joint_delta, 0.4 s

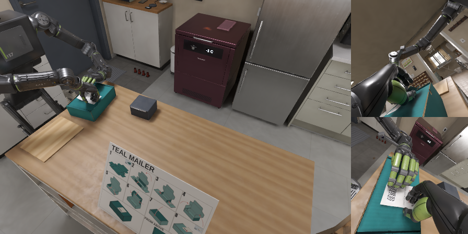R joints 84 13 -93 67 104 -60 -30, 524 34 942, -9 -13 -99, 16 98 -14, 19, tips 14 29 125, 21 64 125, 4 63 125, -13 65 122, -28 67 110. L joints 25 39 -40 86 -28 54 77, 454 69 956, 16 -88 -45, -10 44 -89, 19, tips 14 -30 124, 21 -65 125, 5 -63 125, -13 -62 121, -28 -63 110. Torso joints 458. Base. Camera 1353 -508 1702, -32 63 -71, 88 47 3

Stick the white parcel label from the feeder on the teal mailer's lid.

R498499497497499499499504t500500500i501504501m500504502r500500500l500500500 L502503500506501496505509t501507499i500500500m499497500r500497501l500495500 B500500500
